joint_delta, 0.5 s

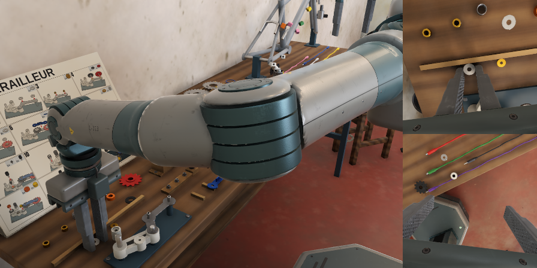R joints 108 95 -80 130 -72 112 -107, 327 -500 1009, 0 0 -100, -56 -83 0, 128. L joints 111 83 -125 92 92 -76 8, 482 644 794, 0 0 -100, -1 -100 0, 22. Torso joints 610. Base. Camera -7 1002 1323, 49 -74 -46, -83 -55 0

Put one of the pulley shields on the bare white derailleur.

L515505517504500469500499 B500500500
